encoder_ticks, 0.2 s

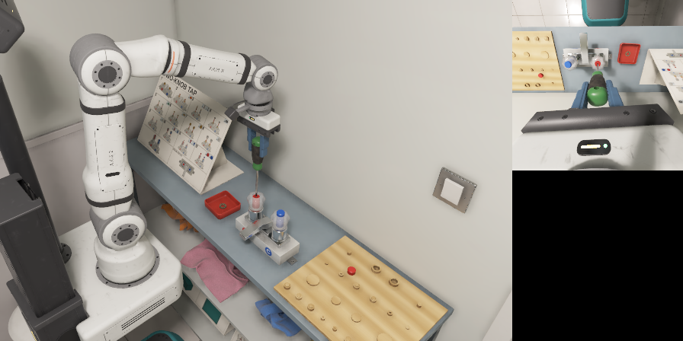R joints 13 -1 112 0 68 164, 444 -85 1161, 1 0 -100, -6 100 0, 31. Torso joints 513. Base. Camera -249 -807 1873, 54 57 -62, 74 -68 2
2191,2039,3323,2050,2823,3916,31,513,0,0,2048

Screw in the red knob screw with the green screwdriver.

2192,2038,3318,2051,2831,3784,22,513,0,0,2048
